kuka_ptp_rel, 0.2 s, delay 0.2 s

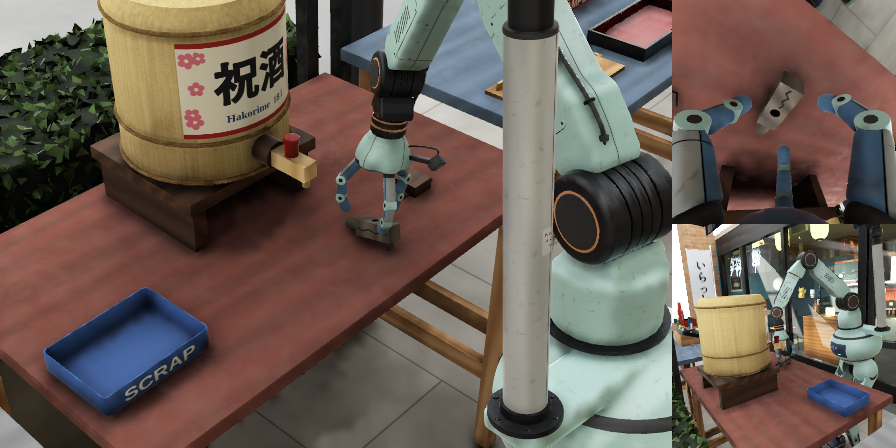R joints 8 34 109 20 33 -121, 444 -23 65, -2 18 -98, -9 98 18, 84, tips 0 -49 147, 44 25 147, -43 25 146. Torso joints 278. Base. Camera -586 887 1048, 63 -50 -59, -63 -78 0

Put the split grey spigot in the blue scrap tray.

PTP_REL {A1 -0.09, A2 1.24, A3 0.29, A4 1.00, A5 -1.41, A6 -1.07}
GRIP(52.5)
SET_thumb({thumb_x 0.0, thumb_y 7.1, thumb_z 0.0})
SET_index({index_x -4.8, index_y -2.8, index_z 0.0})
SET_middle({middle_x 5.1, middle_y -2.9, middle_z 0.0})
